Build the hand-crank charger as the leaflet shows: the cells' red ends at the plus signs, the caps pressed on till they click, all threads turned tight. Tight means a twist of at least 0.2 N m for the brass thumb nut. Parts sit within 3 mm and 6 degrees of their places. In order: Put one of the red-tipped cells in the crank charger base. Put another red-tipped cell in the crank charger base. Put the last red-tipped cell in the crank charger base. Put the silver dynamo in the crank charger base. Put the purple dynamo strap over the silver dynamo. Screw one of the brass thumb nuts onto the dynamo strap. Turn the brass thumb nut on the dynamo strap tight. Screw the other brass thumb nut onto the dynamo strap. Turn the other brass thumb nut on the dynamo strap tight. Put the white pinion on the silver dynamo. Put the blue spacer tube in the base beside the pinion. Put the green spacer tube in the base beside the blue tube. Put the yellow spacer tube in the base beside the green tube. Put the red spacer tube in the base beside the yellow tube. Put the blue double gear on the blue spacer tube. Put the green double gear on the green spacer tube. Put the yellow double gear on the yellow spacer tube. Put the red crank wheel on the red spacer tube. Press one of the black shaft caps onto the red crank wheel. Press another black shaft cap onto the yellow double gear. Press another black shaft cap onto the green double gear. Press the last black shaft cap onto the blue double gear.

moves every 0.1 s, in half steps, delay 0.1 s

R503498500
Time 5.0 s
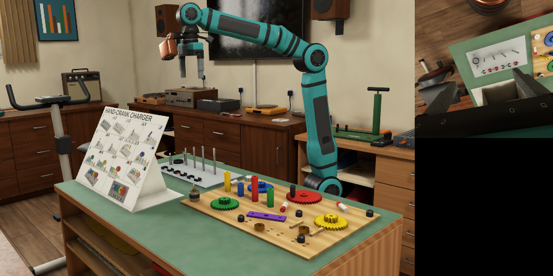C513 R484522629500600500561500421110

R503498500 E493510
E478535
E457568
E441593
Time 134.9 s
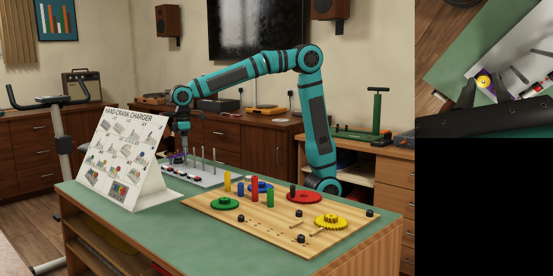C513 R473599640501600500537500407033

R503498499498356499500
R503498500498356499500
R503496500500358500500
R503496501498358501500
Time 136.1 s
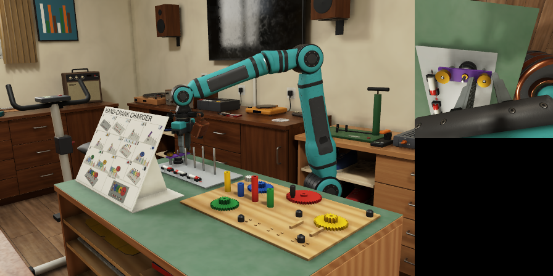C513 R473599640501600500533500594033

R502496499
hold
hold
R502496500500504500500
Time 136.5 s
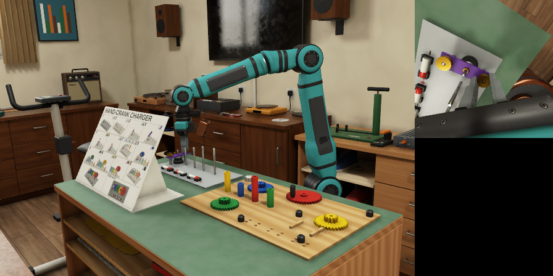C513 R473599640501600500516500599023

R502496500500536500500
R502496500502580500500
R502496500502618500500
R502496499503636501500
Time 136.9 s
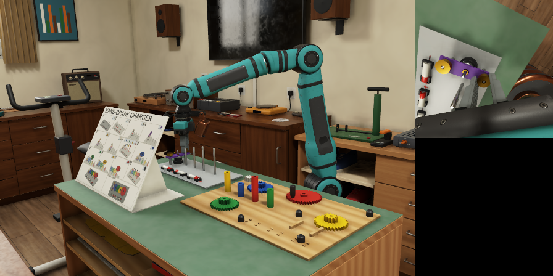C513 R473599640501600500540500592023

R502496499503642501500
R502496499501642502500
R503496500502642501500
R503496499502642501500
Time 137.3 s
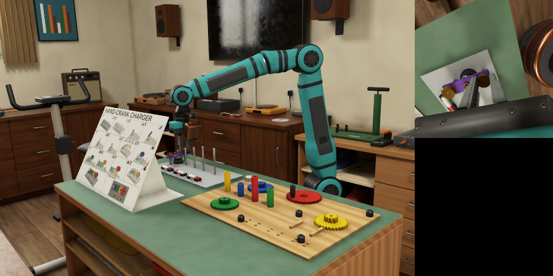C513 R473599640501600500593499536023

R502496499502644501500
R502496498502644500500
R502496498502644502500
R502496499501642502500
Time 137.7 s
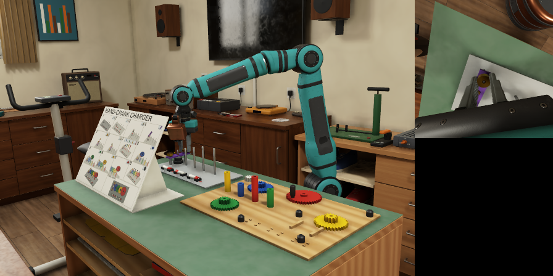C513 R473599640501600500590499457023

R502496499501642502500
R501496499501642501500
R503496500502642501500
R503496499502642501500
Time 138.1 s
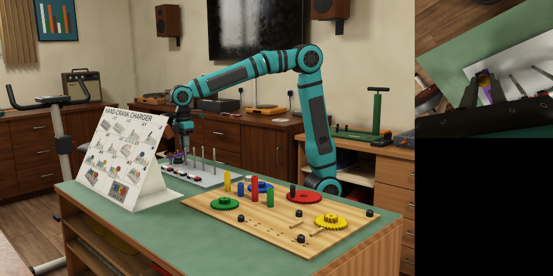C513 R473599640501600500531499405023

R502496498502642500500
R502496498504644500500
R502496500504644501500
R502496499503644501500
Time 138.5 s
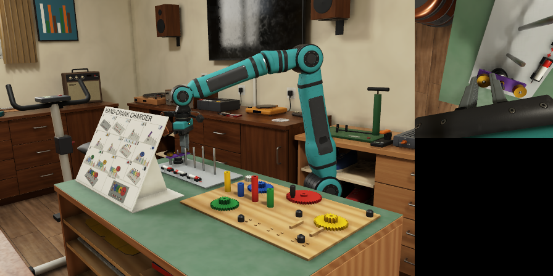C513 R473599640501600499453500412023

R502496499503642501500
R501496499503642500500
R503496499503642499500
R503496499502642501500
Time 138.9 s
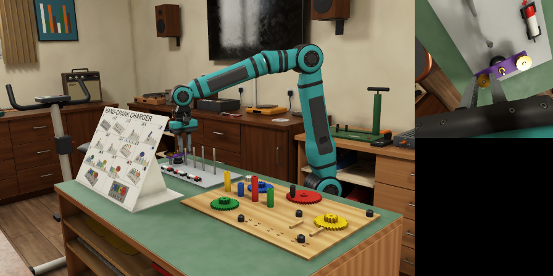C513 R473599640501600500404501474023

R502496498500642500500
R502496498500642500500
R502498500502644500500
R502496499502620499500
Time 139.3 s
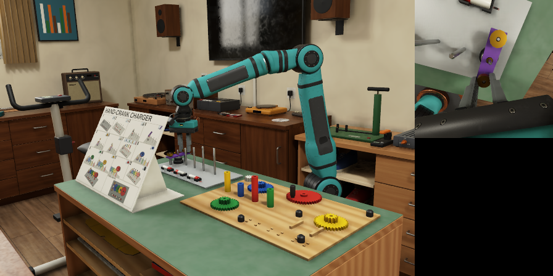C513 R473599640501600500414500551023

R502496499500576500500
R501496499500534500500
hold
hold
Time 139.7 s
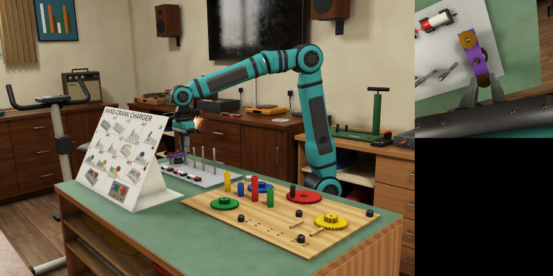C513 R473599640501600500444500583023

hold
R503498499
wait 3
R503498499500500500510
hold
hold
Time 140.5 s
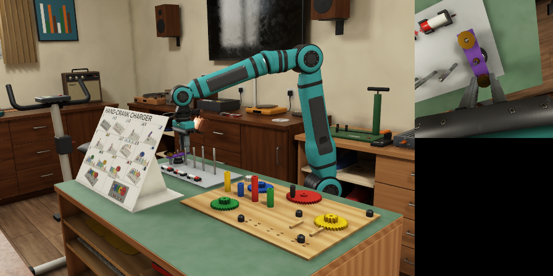C513 R473599640501600500444500583033

hold
R503496499500496500500
R503496499500464500500
R503496499499420502500
R503496500499382502500
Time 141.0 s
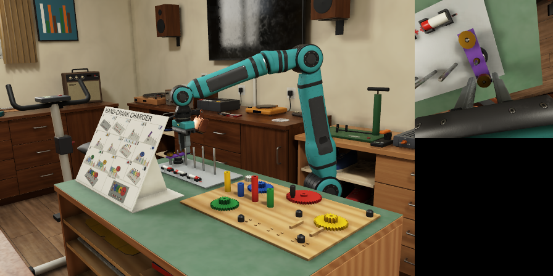C513 R473599640501600500437500577033

R503498500499364501500
R502498499500358500500
R502498499500358500500
R502496500500358500500
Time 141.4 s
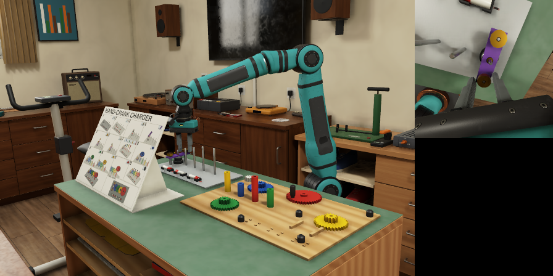C513 R473599640501600500401501513033

R502496500498358500500
R502496500498358500500
R502498501498356499500
R503498499500356500500
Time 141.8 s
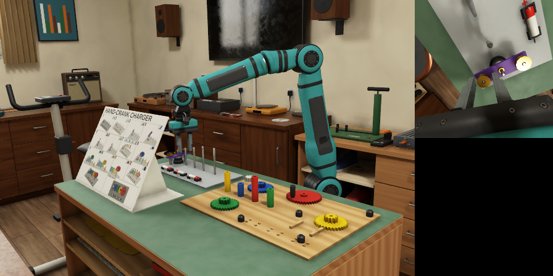C513 R473599640501600500422501438033

R503498500499358501500
R504498499498358501500
R503496501498358501500
R502496500498358500500
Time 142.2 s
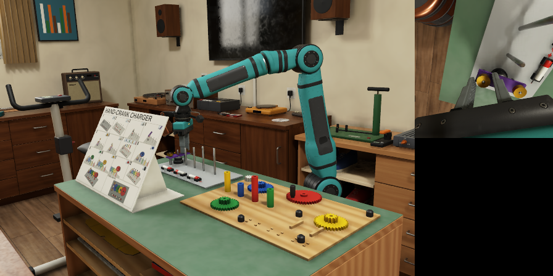C513 R473599640501600500491500400033

R502496500498358500500
R502498498498358500500
R503498499500358500500
R503498500500356500500
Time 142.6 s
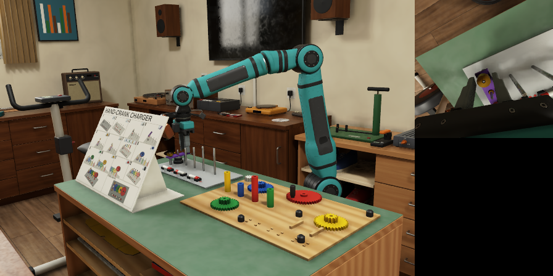C513 R473599640501600500566500425033

R503498500500356500500
R503496501499358498500
R502496499497358499500
R502496500498358498500
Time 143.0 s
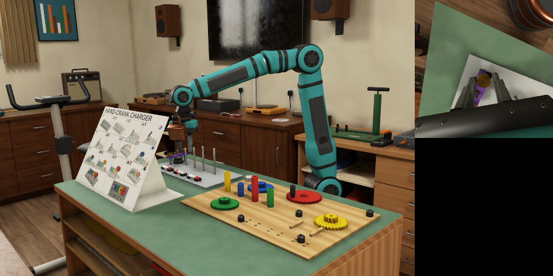C513 R473599640501600501600499496033

R502498500498358500500
R502498501500358500500
R503498499500358500500
R503498500500356500500
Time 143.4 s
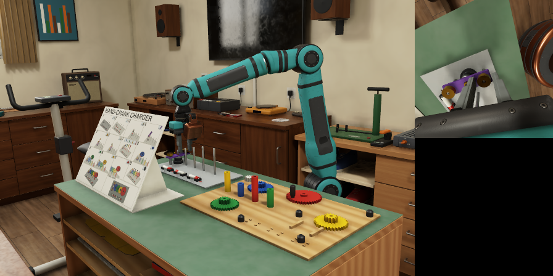C513 R473599640501600500572499570033

R502498499499382498467
R502498499500424500500
R502496499
hold
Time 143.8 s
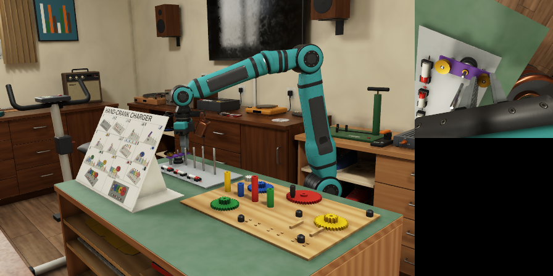C513 R473599640501600500518499598024

R502496500500522500500
R502496500500568500500
R502496500500608500500
R502496499501632502500
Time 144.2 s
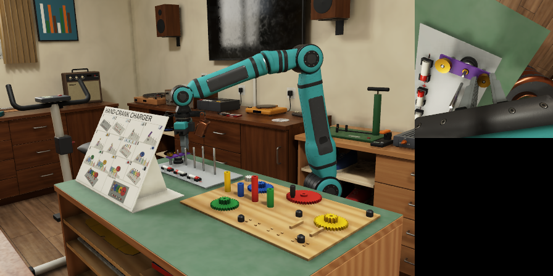C513 R473599640501600500535499594023

R502496499501640502500
R502496499501642502500
R503496500501642501500
R503496499502642501500
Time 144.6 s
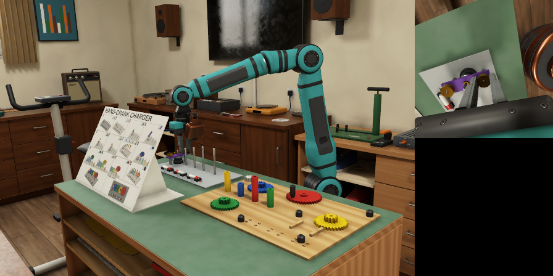C513 R473599640501600500591499541023

R503496499502642501500
R502496500502644500500
R502496500502644500500
R502496499502644499500
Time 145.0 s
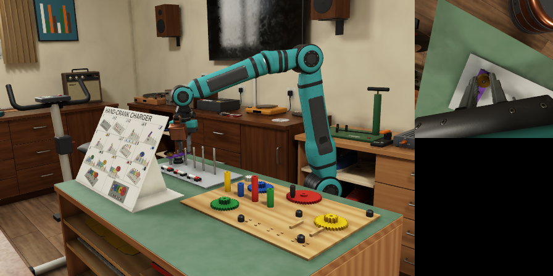C513 R473599640501600500593499462023

R502496499503642501500
R503496500501642502500
R503498500502642501500
R503496499502642501500
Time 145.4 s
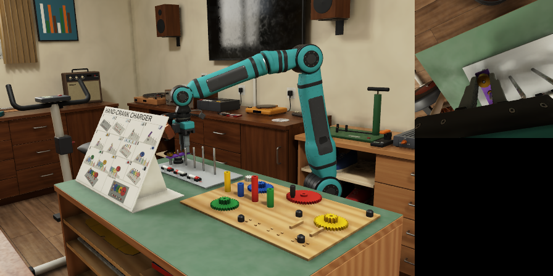C513 R473599640501600500537500407023

R502496499502642501500
R502496498502642500500
R502496500502644500500
R502496499504644501500
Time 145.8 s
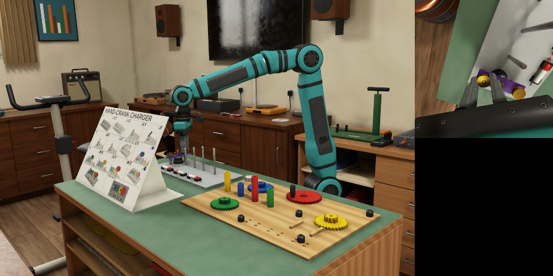C513 R473599640501600499458500409023

R502498499504642500500
R503498500503642500500
R503496500501642498500
R503496499500644500500
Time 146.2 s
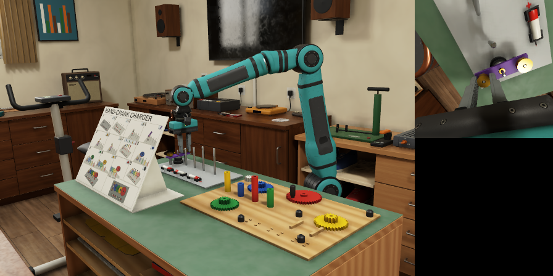C513 R473599640500600500405500468023

R502496498502642500500
R502498498502642500500
R502498498502642500500
R502498499500630500500
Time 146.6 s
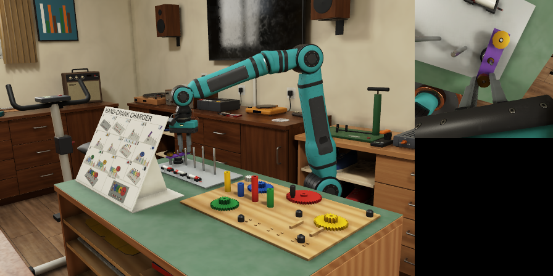C513 R473599640500600500411500546023

R502496499500590500500
hold
hold
hold
